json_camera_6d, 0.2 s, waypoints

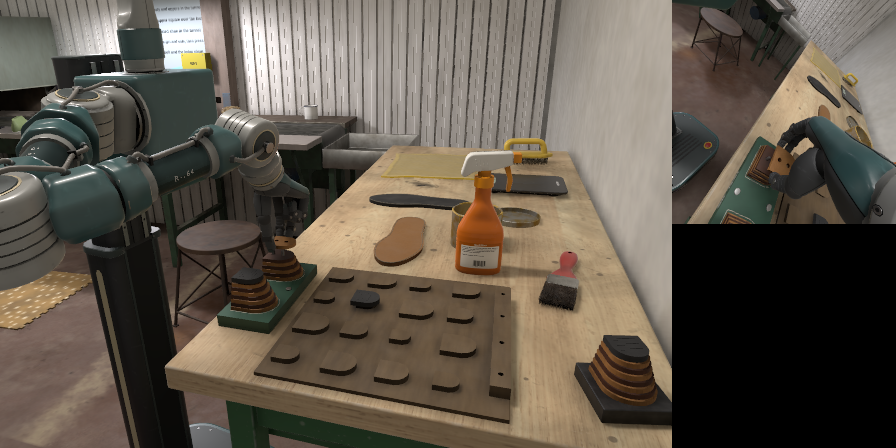R -102 25 872, 4 94 34, 32 -33 89, 37, tips 15 21 124, 24 73 125, 7 73 126, -10 41 57, -21 41 52. Camera 1314, -3 -94 -35
{"arm": {"position": [-0.102, 0.025, 0.872], "rotation": [-0.948, -0.077, 0.309, 0.317, -0.334, 0.888], "gripper": 0.037, "thumb": [0.015, 0.021, 0.124], "index": [0.024, 0.073, 0.125], "middle": [0.007, 0.073, 0.126], "ring": [-0.010, 0.041, 0.057], "little": [-0.021, 0.041, 0.052]}}

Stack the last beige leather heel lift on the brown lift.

{"arm": {"position": [-0.108, 0.029, 0.881], "rotation": [-0.948, -0.081, 0.307, 0.316, -0.337, 0.887], "gripper": 0.023, "thumb": [0.016, 0.032, 0.122], "index": [0.023, 0.067, 0.124], "middle": [0.006, 0.067, 0.124], "ring": [-0.010, 0.042, 0.057], "little": [-0.021, 0.041, 0.052]}}
